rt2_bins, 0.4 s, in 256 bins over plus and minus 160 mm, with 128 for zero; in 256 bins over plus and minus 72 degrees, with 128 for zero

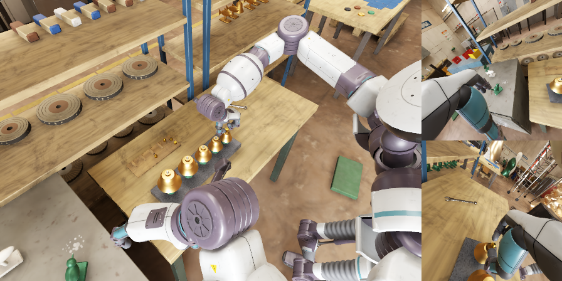R 618 -231 111, -1 1 -100, -56 -83 0, 11, tips 24 36 133, 26 80 135, 9 55 93. L 593 400 436, 0 -1 -100, -97 -24 0, 119, tips 21 14 152, 30 -130 154, 6 -130 154. Base. Camera 445 544 992, 20 -61 -77, -94 -34 3

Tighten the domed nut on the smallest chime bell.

0 129 128 129 129 129 210 231 128 128 128 128 128 128 128 128 128 128 128 128 128 128 128 0 128 128 128 128 128 128 128 128 128 128 128 128
